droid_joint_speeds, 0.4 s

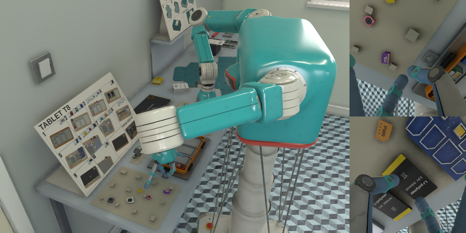R joints 69 54 -107 138 51 -68 -63, 235 -214 46, 0 0 -100, -98 18 0, 34, tips 0 -24 123, 96 0 109, 0 23 123, -97 0 108. L joints 81 51 -106 117 -106 57 55, 351 199 60, -1 -1 -100, 86 -52 -1, 4, tips 0 9 123, 95 0 110, 0 -9 123, -96 0 108. Torso joints 510. Base. Camera 195 958 837, 13 -81 -57, -99 -15 -1

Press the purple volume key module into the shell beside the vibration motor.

[-0.01, 0.00, 0.00, -0.01, -0.01, 0.01, 0.00, 0.73, 0.000, 0.000, 0.000, 0.000, 0.000, 0.000, 0.000, 0.000, 0.000, 0.000, 0.000, 0.000, -0.18, 0.19, 0.04, 0.03, -0.16, -0.01, 1.08, 0.96, 0.000, 0.000, 0.000, 0.000, 0.000, 0.000, 0.000, 0.000, 0.000, 0.000, 0.000, 0.000, 0.003, 0.000, 0.000, 0.000]
